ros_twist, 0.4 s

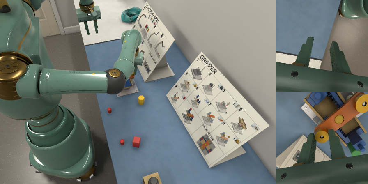R 525 -30 108, -1 0 -100, -88 48 1, 25. L 373 174 259, 0 1 -100, -100 0 0, 33. Base. Camera 316 -756 847, 20 61 -77, 95 -31 0

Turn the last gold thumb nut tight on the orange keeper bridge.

right_twist: {linear: {x: 0.001, y: 0.000, z: 0.000}, angular: {x: 0.00, y: 0.00, z: -0.06}}
right_gripper: {position: 0.040}
left_twist: {linear: {x: 0.000, y: 0.000, z: 0.000}, angular: {x: 0.00, y: 0.00, z: 0.00}}
left_gripper: {position: 0.033}
cmd_vel: {linear: {x: 0.000, y: 0.000}, angular: {z: 0.000}}
